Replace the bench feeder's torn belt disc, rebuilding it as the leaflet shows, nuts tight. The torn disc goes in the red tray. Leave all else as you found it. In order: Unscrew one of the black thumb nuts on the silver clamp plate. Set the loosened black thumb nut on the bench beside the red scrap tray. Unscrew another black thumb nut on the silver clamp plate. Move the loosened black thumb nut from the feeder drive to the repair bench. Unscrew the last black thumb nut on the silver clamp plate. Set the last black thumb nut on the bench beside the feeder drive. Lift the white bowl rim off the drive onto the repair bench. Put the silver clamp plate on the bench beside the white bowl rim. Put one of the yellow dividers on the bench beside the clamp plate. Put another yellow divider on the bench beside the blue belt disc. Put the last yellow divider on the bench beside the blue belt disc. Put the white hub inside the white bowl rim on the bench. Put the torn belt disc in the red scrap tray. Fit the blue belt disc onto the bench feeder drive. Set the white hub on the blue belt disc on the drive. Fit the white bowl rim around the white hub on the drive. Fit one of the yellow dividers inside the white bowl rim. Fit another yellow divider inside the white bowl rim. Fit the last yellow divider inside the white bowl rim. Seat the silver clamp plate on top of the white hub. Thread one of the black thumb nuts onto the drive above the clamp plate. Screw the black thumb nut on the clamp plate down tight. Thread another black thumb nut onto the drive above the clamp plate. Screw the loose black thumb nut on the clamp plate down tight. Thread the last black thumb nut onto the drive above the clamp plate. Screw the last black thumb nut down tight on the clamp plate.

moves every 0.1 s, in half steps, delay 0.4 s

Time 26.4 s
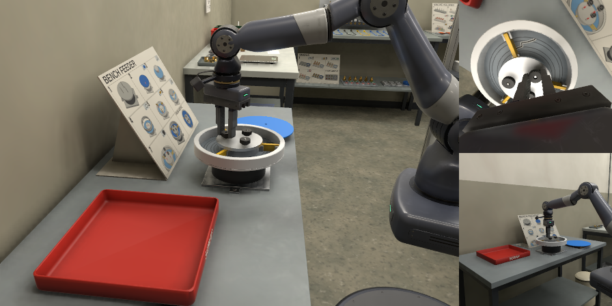C525 R501598473500600501420500560024e583516464

R502500500498380500500
R502500502498378500500
R502500502500388500500
R502500502500430502500
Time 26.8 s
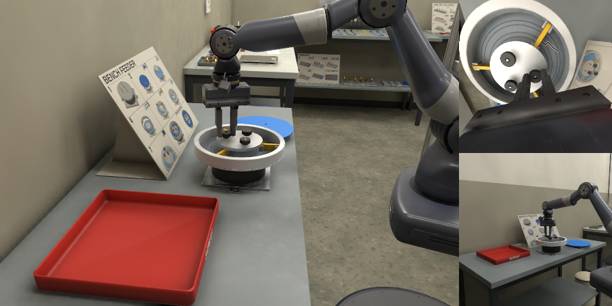C525 R501598473501600501406501465024e582516464

R502500502498474502500
hold
R502500502500500500500
hold
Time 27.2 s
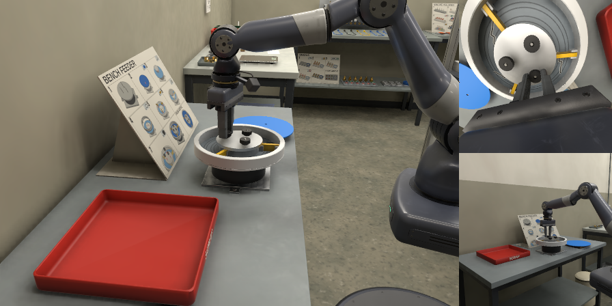C525 R501598473501600501463501407024e582516464

hold
R502500502500550500515
R502500502500600500507
R502500500500618500500
R504498500500620500500
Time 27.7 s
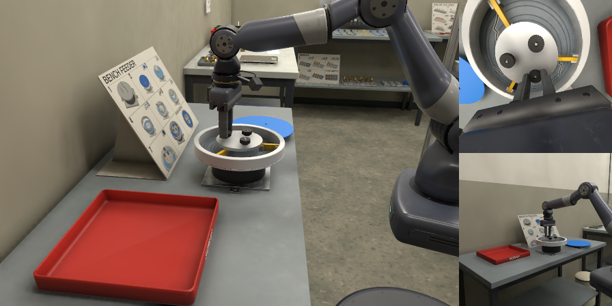C525 R501598473500600501468501405024e583516464

R504498500500620500500
R502496500500620500500
R502498500500620500500
R502498502502620500500
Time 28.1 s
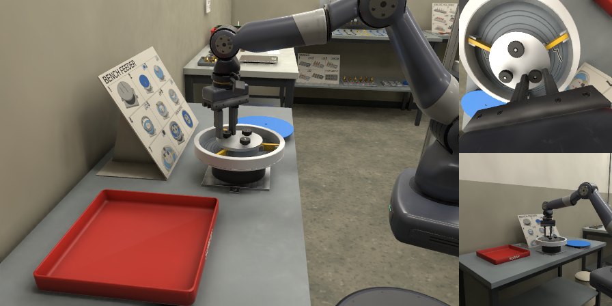C525 R501599473501600500415501448031e582516464

R502498502502618500500
R502498500500620500500
R502498500500620500500
R504498500500620500500
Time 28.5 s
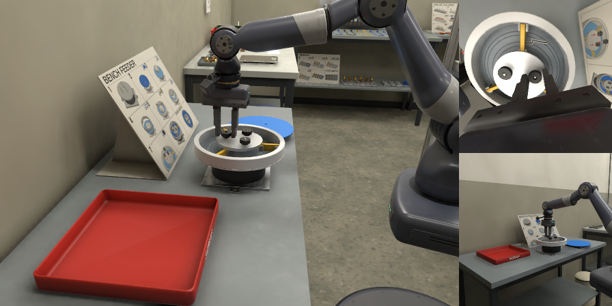C525 R501598473500600500406500534031e583516464

R504498500500620500500
R502498500500620500500
R502498502500620500500
R502500502500620500500
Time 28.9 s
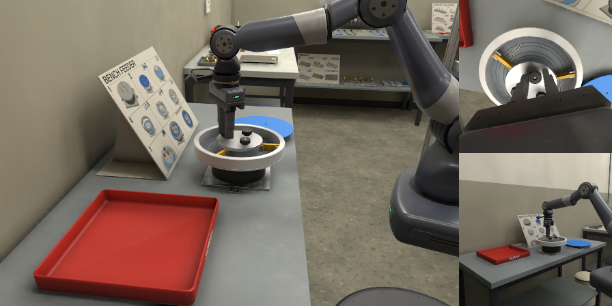C525 R501598473500600501458500591031e583516464

R502498500500620500500
R502498500500620500500
R502498500502620500500
R502498502502620500500
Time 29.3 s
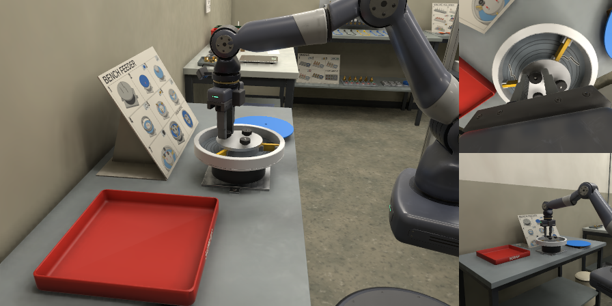C525 R501598473500600500554499584031e583516464

R502498500500620500500
R504498500500612502500
R504498500500570502500
R502498500500526500500
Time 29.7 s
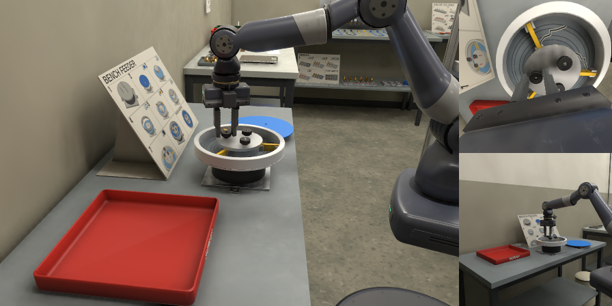C525 R501598473500600501598499522031e583516464

hold
hold
R504498502500450500469
R504498502500400500500
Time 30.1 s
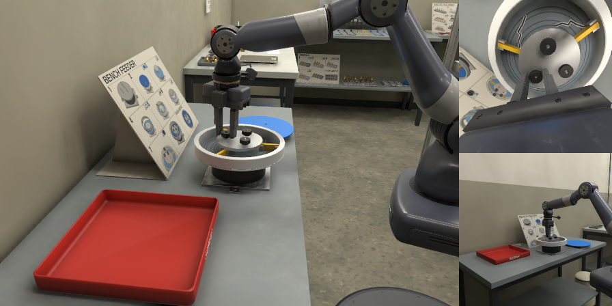C525 R501598473500600501586500448031e583515464

R502498500500380502500
R500498500498380502500
R500498500498380500500
R502498500500380500500
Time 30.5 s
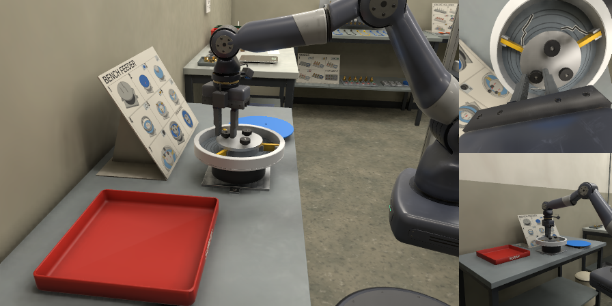C525 R501598473501600501596500470027e583516464

R502498500500380502500
R502498500498380500500
R502498502498380500500
R502498502498378500500
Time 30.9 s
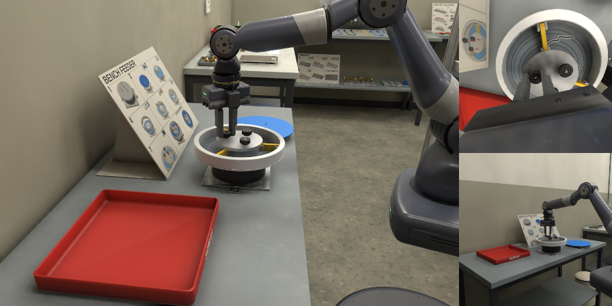C525 R501598473501600501583499556024e582516464

R502498502498380500500
R502498502498380500500
R502498502498380500500
R502498502498380500500
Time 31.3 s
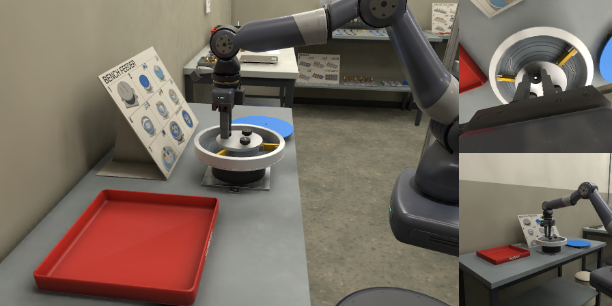C525 R501598473500600501508499600024e583516464

R502500502498382500500
R502498502500380502500
R502498504500380502500
R502498504500380500500
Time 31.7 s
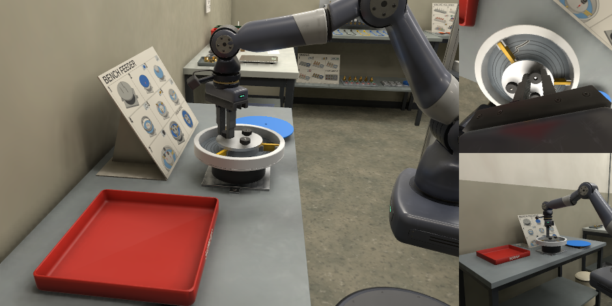C525 R501598473501600500427500568024e583516464

R502500504500380500500
R502500504500382502500
R500500504500382502500
R500498504500386502500
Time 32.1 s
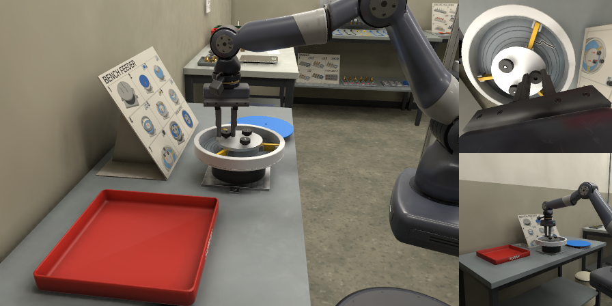C525 R501598473501600500401501485024e583516464

R500494502500428502500
R500490502
R500492502502496502500
hold
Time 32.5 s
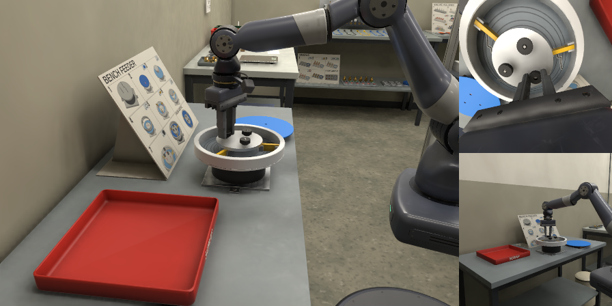C525 R501598473501600500449501414024e582516464

hold
R500492502500516500500
R500488502500534500500
R500482502500558502500
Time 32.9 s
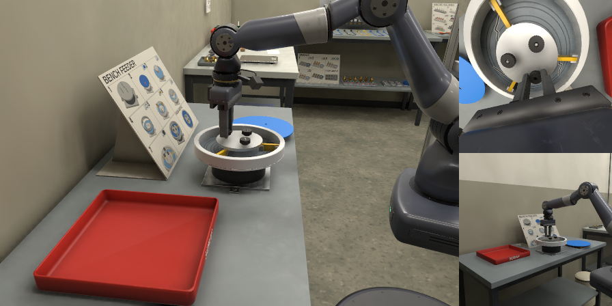C525 R501597473501600501468501405024e583515464

R502476502500572502500
R502462502500564500500
R502452496500546500500
R499458476500534500500
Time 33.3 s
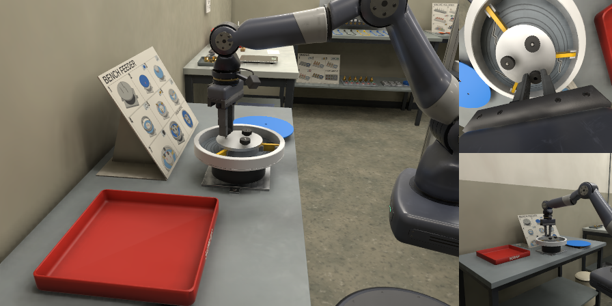C525 R501597473501600501458501409024e583515464

R494472450500526500500
R490488419500518500500
R487500399500514500500
R486516389500514500500
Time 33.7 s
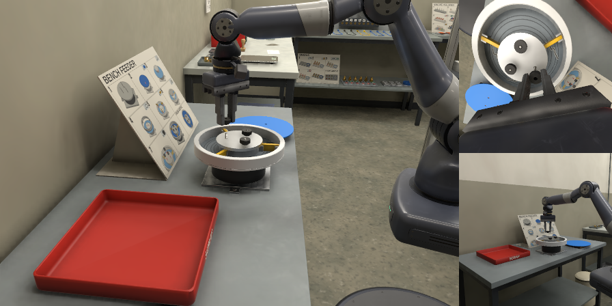C525 R501588472500600500421500439024e584514464

R485532393500514500500
R488550413498518500500
R491570439498522500500
R496590468498528500500
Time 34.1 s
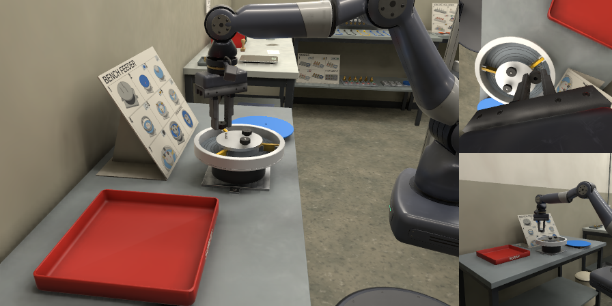C525 R498587454500600501413501450024e583515457

R501602488500532502500
R502596500500534502500
R502580502500538500500
R502558502500562500500
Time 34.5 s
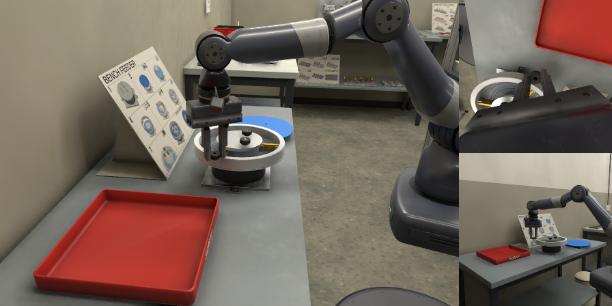C525 R495600437501600500407501464024e578521449

R502538502500582500500
R502522500500570502500
R502516500500544500500
R502506500500522500500
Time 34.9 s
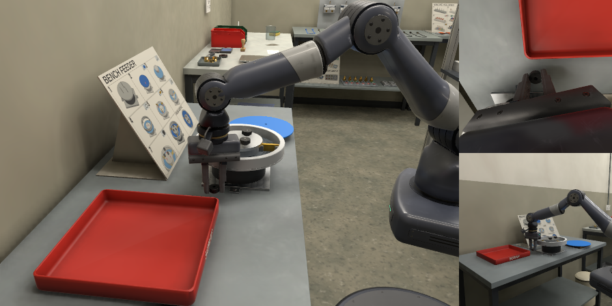C525 R495618436501600500401501486024e573526448

hold
hold
R504502502500498500514
R504502502500498500509
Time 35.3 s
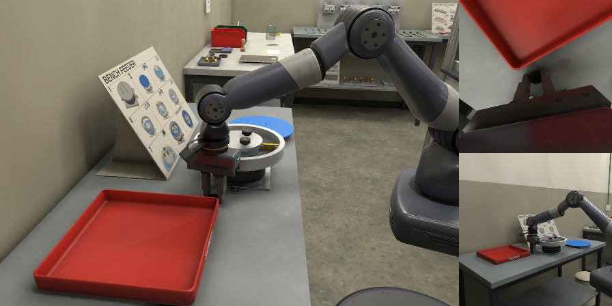C525 R495624436500600500406500534024e571529447

hold
R502498502500500500500
R502496500500502500500
R502490500500514500500
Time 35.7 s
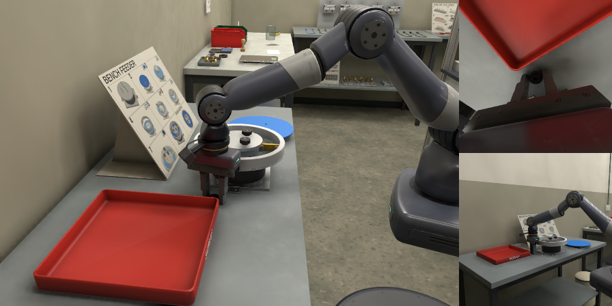C525 R495625436500600500407500537035e571529447

R502484500500528500500
R502478502500554500500
R502470502500578500500
R502452500500594500500
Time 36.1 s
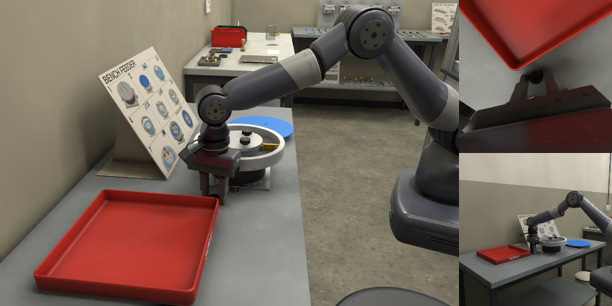C525 R495625436500600500408500539033e571529447

R502430500500600500500
R502408500500604500500
R504396502500606500500
R506408504500604500500
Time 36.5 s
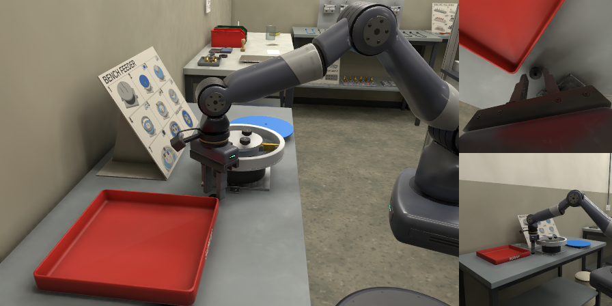C525 R495619436500600500435500576033e572527448

R509426510500604500500
R521450529500604498500
R534466550500606498500
R545478568500606500500
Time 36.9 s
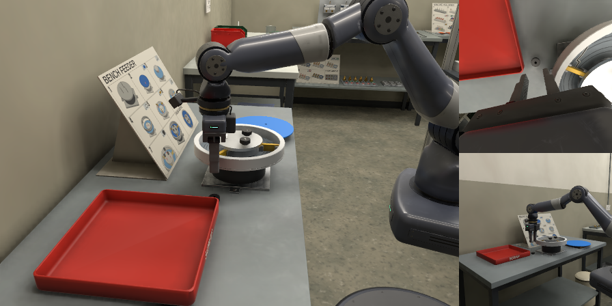C525 R495600436499600500507500600033e577522448

R550484579500606500500
R552492581500604500500
R548496574500604500500
R539500558500604500500
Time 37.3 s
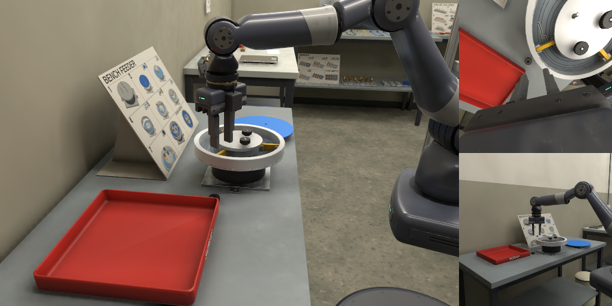C525 R500590444500600500576500565033e582516451

R530506544500604498500
R517520525502606498500
R506534508502604498500
R502538500500604500500
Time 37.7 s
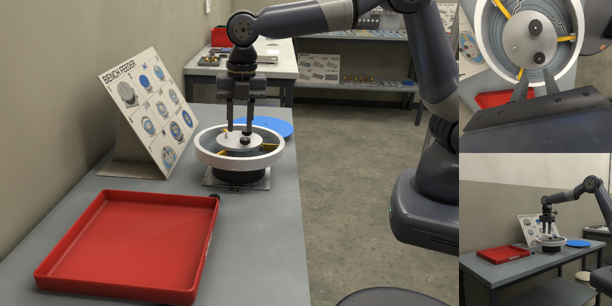C525 R510589460499600500600501493033e592508458

R502530500500596500500
R502518502502576500500
R502512502502554500500
R502506500500530500500
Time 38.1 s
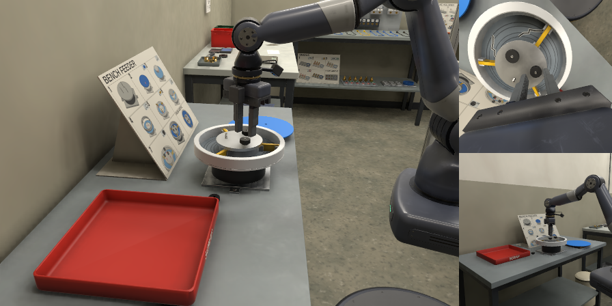C525 R513593464500600501572500431033e594507460

R502500500
hold
hold
R502498500500500502467
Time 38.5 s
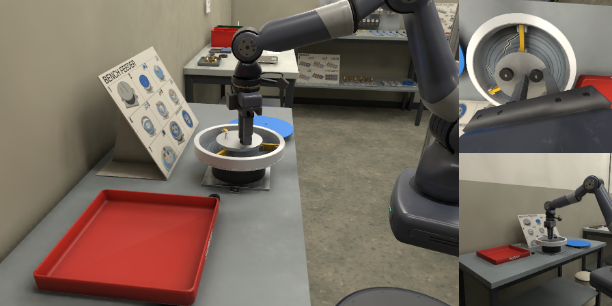C525 R513598464501600501520501402033e592508460

hold
hold
hold
R502498502500492500500
R502498502500450500500
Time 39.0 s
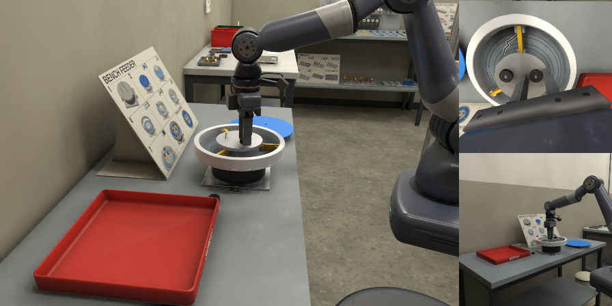C525 R513598464500600501518501402028e592508460

R502498502500404500500
R502498502500384500500
R502498502500380500500
R502498504500380500500
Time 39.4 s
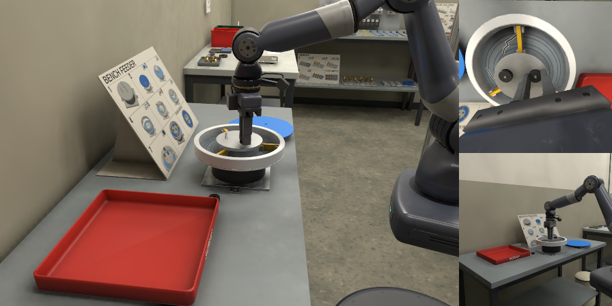C525 R513598464500600501519501402024e592508460

R502498504500380500500
R502498504498380500500
R502498504498380500500
R502498504500380500500
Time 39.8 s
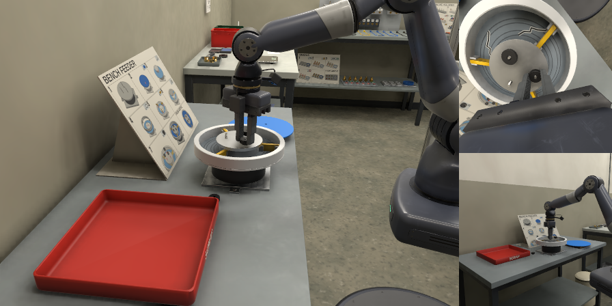C525 R513598464500600501584500445023e592508460

R502498504500380500500
R502500504500380500500
R502500504500378500500
R502500502500380500500
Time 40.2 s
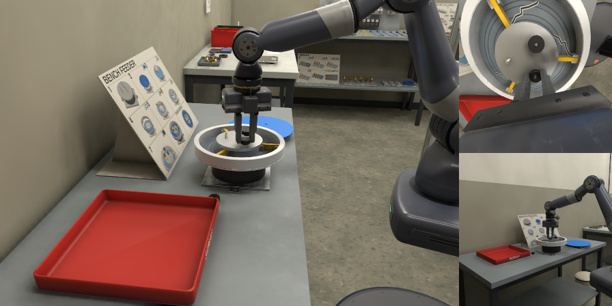C525 R513598464500600500595500531023e592508460

R502500502500380502500
R502500502500380500500
R502500502500380500500
R502500502498380500500
